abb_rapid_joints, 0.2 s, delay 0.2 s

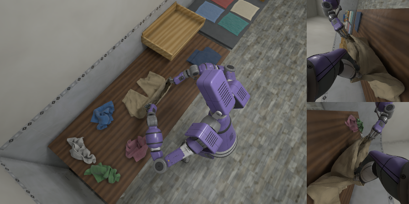R joints 48 61 -38 122 68 -44 -57, 485 -167 221, 68 0 -73, 3 100 2, 0, tips 15 40 125, 23 52 126, 4 48 125, -12 44 120. L joints 44 59 -32 122 68 -48 -59, 485 166 221, 68 0 -73, -3 100 -2, 0, tips 14 -43 125, 22 -52 126, 3 -49 126, -12 -45 120. Torso joints 494. Base. Camera 133 588 1583, 24 -33 -91, -79 -61 2
T_ROB_R: MoveAbsJ [47.7,61.4,-37.6,121.8,67.9,-44.4,-57.4], vmax, fine, tool0;
T_ROB_R: g_MoveTo 0.0;
T_ROB_R: Set_thumb [15.4,40.0,125.2];
T_ROB_R: Set_index [22.5,52.4,126.3];
T_ROB_R: Set_middle [3.7,48.4,124.9];
T_ROB_R: Set_ring [-12.1,44.0,119.8];
T_ROB_L: MoveAbsJ [44.0,58.5,-32.2,121.8,67.6,-48.0,-58.9], vmax, fine, tool0;
T_ROB_L: g_MoveTo 0.0;
T_ROB_L: Set_thumb [14.4,-42.7,125.3];
T_ROB_L: Set_index [22.2,-52.4,126.3];
T_ROB_L: Set_middle [2.5,-48.8,125.6];
T_ROB_L: Set_ring [-11.6,-45.1,120.2];
Set_torso [494.0];
Set_base [0.0,0.0,0.0];

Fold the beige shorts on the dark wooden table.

T_ROB_R: MoveAbsJ [31.6,66.6,-37.6,128.0,54.6,-32.2,-51.9], vmax, fine, tool0;
T_ROB_R: Set_thumb [18.7,74.2,108.3];
T_ROB_R: Set_index [18.4,29.9,116.1];
T_ROB_R: Set_middle [4.3,41.6,120.1];
T_ROB_R: Set_ring [-11.9,44.0,119.4];
T_ROB_L: MoveAbsJ [27.2,64.2,-31.6,127.9,57.6,-35.2,-56.4], vmax, fine, tool0;
T_ROB_L: Set_thumb [18.7,-77.7,108.2];
T_ROB_L: Set_index [18.5,-28.8,114.8];
T_ROB_L: Set_middle [4.7,-39.4,120.6];
T_ROB_L: Set_ring [-11.5,-44.2,119.7];
Set_base [-0.1,-0.1,0.0];
